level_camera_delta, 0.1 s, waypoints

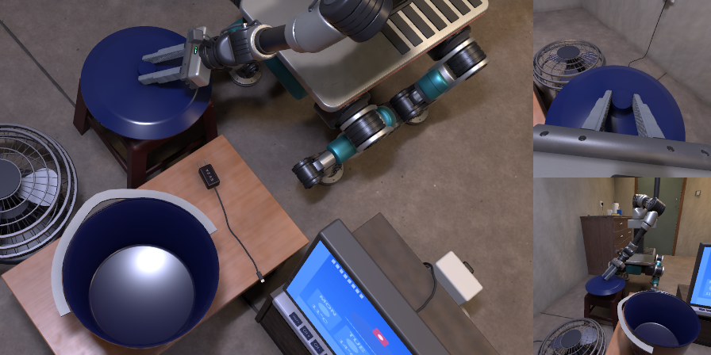R -54 1493 894, -78 61 8, 10 0 99, 43. Camera 1892, 13 91 39, 99 -15 0

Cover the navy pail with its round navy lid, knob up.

R500410430500474501493
